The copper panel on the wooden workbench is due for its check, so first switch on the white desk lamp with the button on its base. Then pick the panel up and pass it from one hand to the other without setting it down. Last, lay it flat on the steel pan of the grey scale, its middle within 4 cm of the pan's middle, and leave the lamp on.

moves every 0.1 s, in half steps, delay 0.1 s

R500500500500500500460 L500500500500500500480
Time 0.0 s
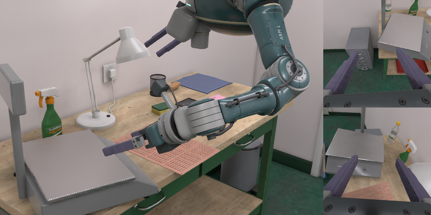C522 R497597624421551465453487588080e591572617 L481608467432551553560498580080e566571469

R502500515500502500460 L504504512504500498500
R505498537499504497460 L512512529510502495500
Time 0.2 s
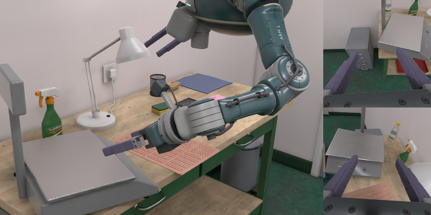C522 R497597625421551465453487588080e591572617 L481608467432551553560498580080e566571469

R508498562500508496500 L522522552518502490500
R508500581502512494500 L529528570524502485500
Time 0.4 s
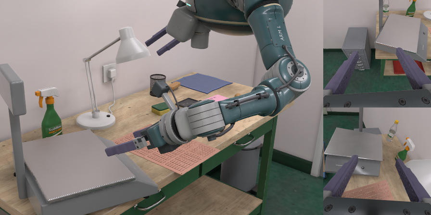C522 R497597629421552467455488588078e591571619 L483609471434550556561493579076e567571470

R505502596501514491460 L536532585528502482500
R503502599501516491460 L537532590531504482500
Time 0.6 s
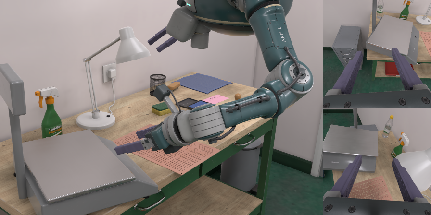C522 R498597638421554470458489590060e591571623 L486613479437549560560482578060e569573472

R499504602500516493460 L540532597535504479500
R494506598500518493460 L541530600533504478500
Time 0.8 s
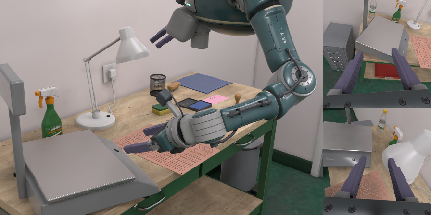C522 R499597649421556474463490592042e590570629 L490616488441546566560470574060e572574475

R490508593501518491463 L543528601533502478500
R486512586501516491500 L541524595533502478500
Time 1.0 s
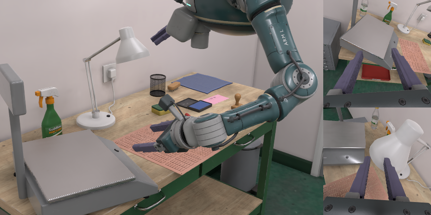C522 R498598659422558479468492594024e588570634 L495619499445542572557456569060e574576478

R482514581500516493500 L543522596533502478500
R477516578500516493500 L542522598531502477500
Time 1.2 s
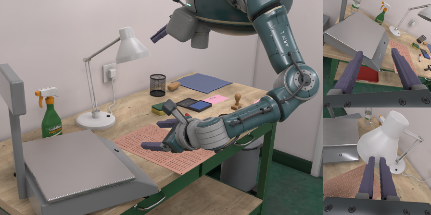C522 R497599667422561483473493596006e585569640 L499622509449538577554444563060e577578482

R473518573501516491500 L543520601531502477500
R467518567501516491500 L543518601531502477500
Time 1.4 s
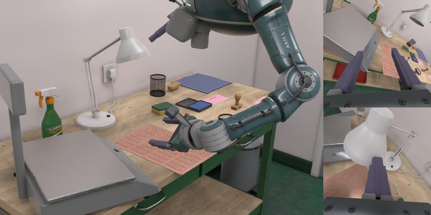C522 R494601675423563487478494597000e582569644 L504624519452533581549433556060e579579486

R462522563500518493500 L545516600531502477500
R459524557500518493500 L545514600529502476500
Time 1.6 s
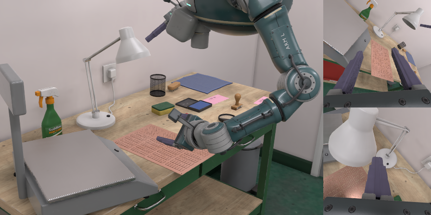C522 R491603682424565491483495598000e577568649 L508626529455528585543423548060e581580490

R454526554500516493500 L547512601531502474500
R448528548500516493500 L546510603531502474500
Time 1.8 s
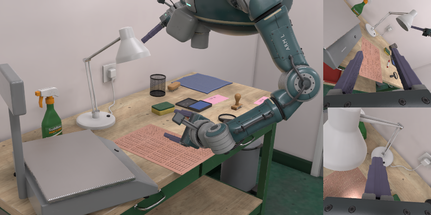C522 R486606688426567495489495599000e573568652 L513627540457522588536415539060e583581495

R443530542500516493500 L544508602529500476500
R439534537497516493500 L546508603528500475500
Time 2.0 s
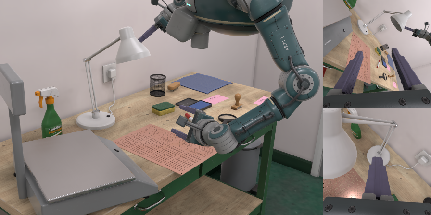C522 R481609693427568499495496600000e567567656 L518628550459516590528409529060e584582500

R433534531497516493500 L546506603528500475500
R429536526499516494500 L545502600528502475500
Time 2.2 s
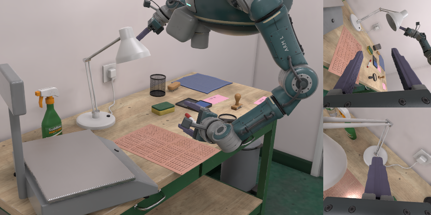C522 R474612697429570502500498600000e560567658 L523629561460511591519404520060e585582505

R432534521500514496500 L542500591524502477500
R439532513500512496500 L536500577519502481500
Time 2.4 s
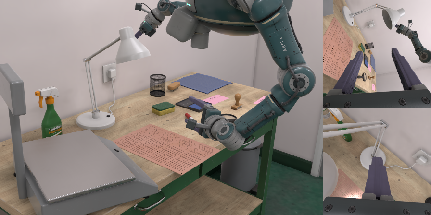C522 R467616700430572505505498600000e553567660 L528629571461505592511401510060e586582511

R451524507499510497500 L528500560514500485500
R465518503499508497500 L521500542510500488500
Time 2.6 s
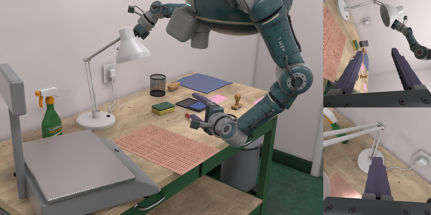C522 R461619701432573508509498600000e545566661 L531629579462502592504400504060e586582515

R480512502 L513500525
L505502510502502497500
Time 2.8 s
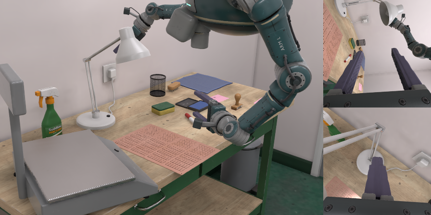C522 R458621701433573509512498599000e540566660 L533629583461500592500400500060e586582518

R498500499
hold
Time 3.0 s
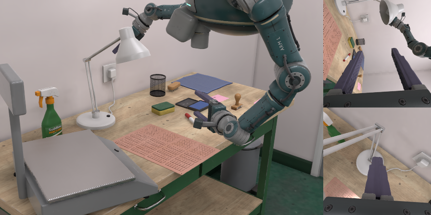C522 R457621702433573510512498599000e539566660 L534629584462500592500400500060e586582518

hold
R500502500
R500506500e496510495 L500504500
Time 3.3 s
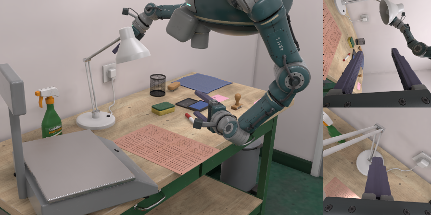C522 R457621701433573510512498599000e539566660 L534629584462500593500400500060e585582518

R498514499e498518496 L500514500e501512503
R500524500e498526499 L498524499e501524503
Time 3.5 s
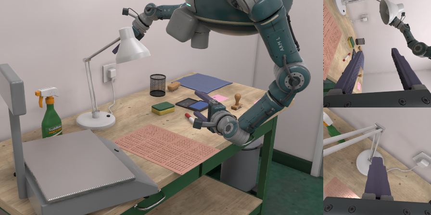C522 R457621701433573509512498599000e539567660 L534629584462500593500400500060e585583518

R500532500e500534500 L498532499e502532501
R500540500e500540500 L501540498e500540500
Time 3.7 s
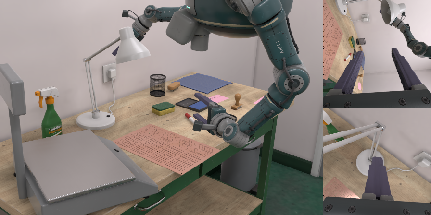C522 R457624701433573509512498599000e539569660 L534632584462500593500400500060e585585519

R500548500e498544499 L500548500e497546501
R500556500e495546497 L500556500e490550501
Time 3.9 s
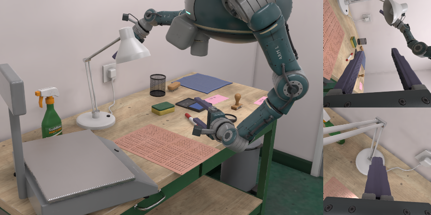C522 R457628701433573509512498599000e539573659 L534636583462500593500400500060e585589519

R500550500e497546498 L500550500e493546500
R500544500e498542499 L500544500e500542500
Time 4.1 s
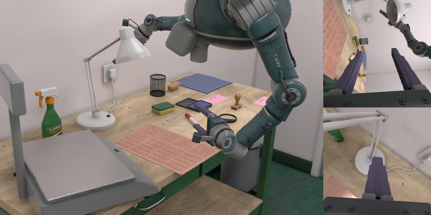C522 R457634701433573509512498599000e538578659 L534641584462500593500400500060e584594519

R500540500e500542500 L500542500e503542499
R500544500e500542500 L500544500e500544500
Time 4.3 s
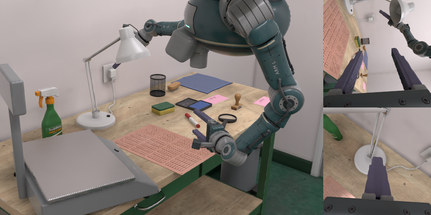C522 R457638701433573509512498599000e538583659 L534646583462500593500400500060e584599519

R500540500e500542500 L500540500e503542499
R500542500e500542500 L500542500e502542501
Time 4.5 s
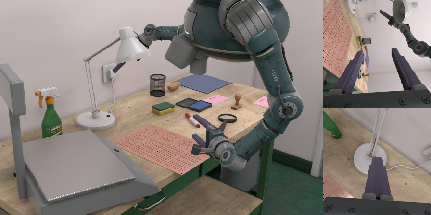C522 R457643701433573509512498599000e538587659 L534651583462500593500400500060e584603519

R500542500e500542500 L500542500e503542499
R500544500e500542500 L500544500e500542500
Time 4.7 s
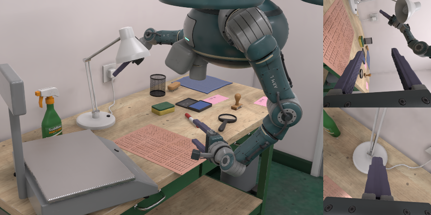C522 R457647701433573509512498599000e538592659 L534655583462500593500400500060e584608519

R500542500e500542500 L500542500e501542498
R500542500e500542500 L500542500e503542499
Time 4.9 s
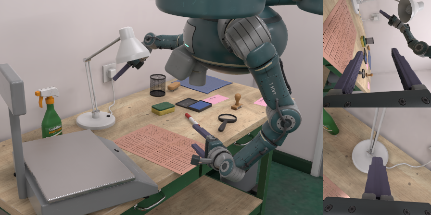C522 R457651701433573509512498599000e538596659 L534659583462500593500400500060e584612519

R500542500e500542500 L500542500e502542501
R500542500e500542500 L500542500e502542501
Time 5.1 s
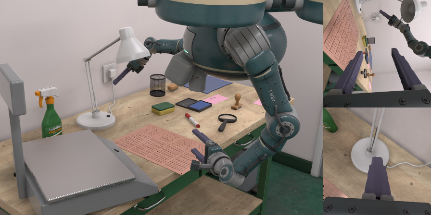C522 R457656701433573509512498599000e538600659 L534664583462500593500400500060e584616519

R500542500e498542499 L500544500e500544500
R500540500e500542500 L500542500e501542498
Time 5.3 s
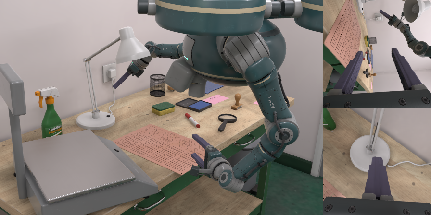C522 R457660701433573509512498599000e538605659 L534668583462500593500400500060e584621519

R500542500e500542500 L500542500e501542498
R500542500e500542500 L500542500e502542501
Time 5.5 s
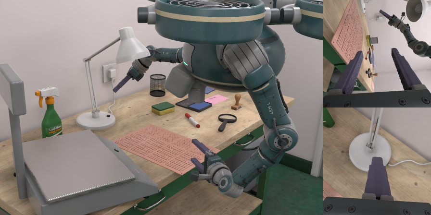C522 R457665701433573509512498599000e538609659 L534673583462500593500400500060e584625519

R500542500e500542500 L500542500e502542501
R500542500e500542500 L500542500e500542500
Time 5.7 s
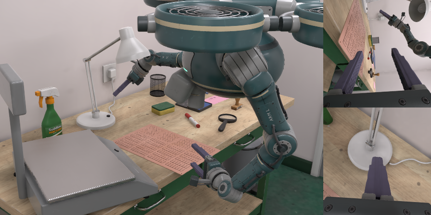C522 R457669701433573509512498599000e538614659 L534677583462500593500400500060e584630519

R500540500e500540500 L500540500e503540499
R500542500e500542500 L500542500e501542498
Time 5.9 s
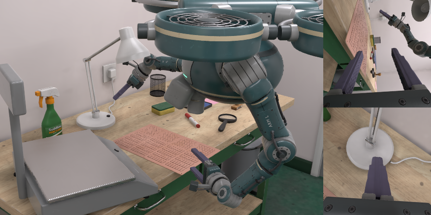C522 R457673701433573509512498599000e538618659 L534681583462500593500400500060e584634519

R500544500e500542500 L500544500e500544500
R500544500e500542500 L500544500e500542500
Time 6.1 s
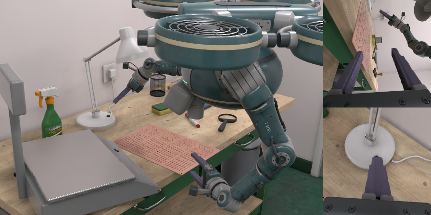C522 R457678701433573509512498599000e538623659 L534686584462500593500400500060e584638519

R500538500e502542501 L500538500e504540500
R500530500e505540503 L500530500e513536499
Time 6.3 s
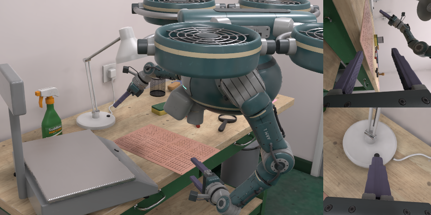C522 R457682701433573509512498599000e538627659 L534690583462500593500400500060e584643519

R500520500e505530503 L500520500e511526498
R500512500e502514501 L500510500e506514499
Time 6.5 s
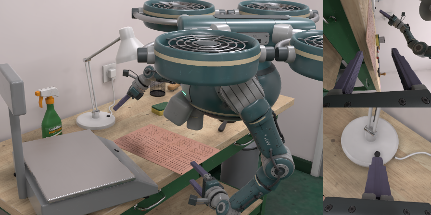C522 R457686701433573509512498599000e539631659 L534694583462500593500400500060e585647519

R500504500 L500504500
hold
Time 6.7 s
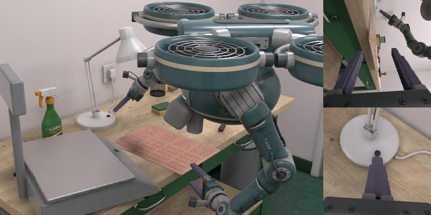C522 R457687701433573509512498599000e539633660 L534695583462500593500400500060e586648518

hold
hold
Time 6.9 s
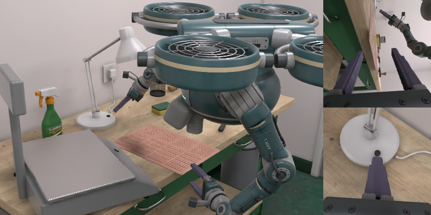C522 R457687701433573510512498599000e539633660 L534695583462500593500400500060e586648518

hold
Re503492507
Re504484512
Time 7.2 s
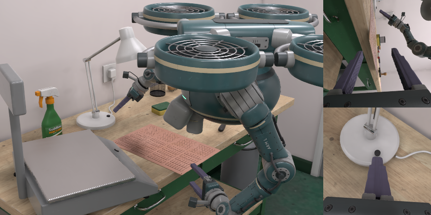C522 R457687701433573509512498599000e539633660 L534695583462500593500400500060e586648518

R498500503
R492502502
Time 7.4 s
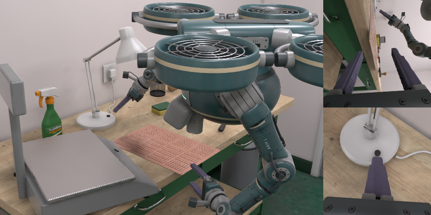C522 R457687701433573509512498599000e539631661 L534695583462500593500400500060e586648519

R488502500
R488504500
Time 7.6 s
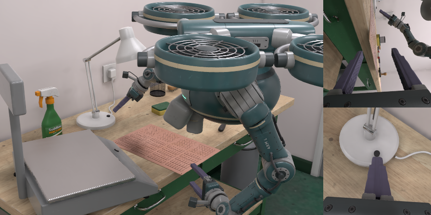C522 R457687702433573510512498599000e538631661 L534695583462500593500400500060e585648519

R489504502
R489504502
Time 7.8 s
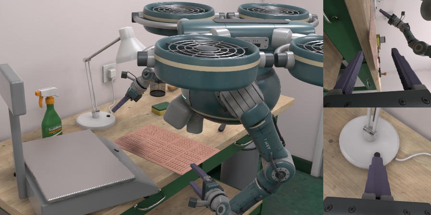C522 R455687702433573509512498599000e537631661 L534695583462500593500400500060e585648519

R489504502
R490506501
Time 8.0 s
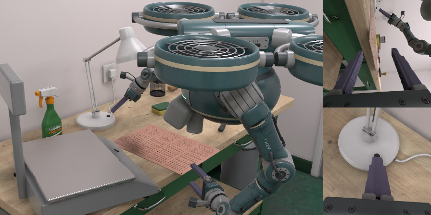C522 R454688702433573509512498599000e535631660 L534695583462500593500400500060e585648519

R489506502
R489506502
